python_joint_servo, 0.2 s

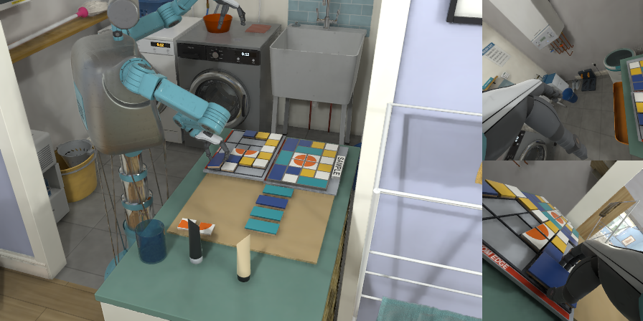R joints 64 45 -118 133 15 -112 144, 307 -267 48, 12 -14 -98, 70 -69 18, 49, tips 15 15 124, 21 78 125, 4 79 125. L joints 103 9 -55 72 55 -108 49, 538 62 497, 0 0 -100, -100 0 0, 96, tips 15 12 123, 21 -106 124, 4 -106 125. Torso joints 497. Base. Camera -360 -1849 1084, 38 77 -52, 89 -45 -1
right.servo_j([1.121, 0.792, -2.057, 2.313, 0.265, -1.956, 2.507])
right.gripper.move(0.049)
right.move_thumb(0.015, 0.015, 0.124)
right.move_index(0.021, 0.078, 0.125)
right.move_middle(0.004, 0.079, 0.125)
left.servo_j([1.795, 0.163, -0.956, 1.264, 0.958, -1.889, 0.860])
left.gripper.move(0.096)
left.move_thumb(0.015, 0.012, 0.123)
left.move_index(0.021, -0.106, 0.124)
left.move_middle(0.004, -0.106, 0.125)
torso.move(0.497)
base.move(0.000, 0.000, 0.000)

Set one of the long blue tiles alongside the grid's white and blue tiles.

right.servo_j([1.110, 0.791, -2.058, 2.310, 0.248, -1.944, 2.520])
right.gripper.move(0.034)
right.move_thumb(0.016, 0.031, 0.122)
right.move_index(0.020, 0.067, 0.124)
right.move_middle(0.004, 0.073, 0.124)
left.servo_j([1.795, 0.163, -0.956, 1.265, 0.958, -1.889, 0.860])
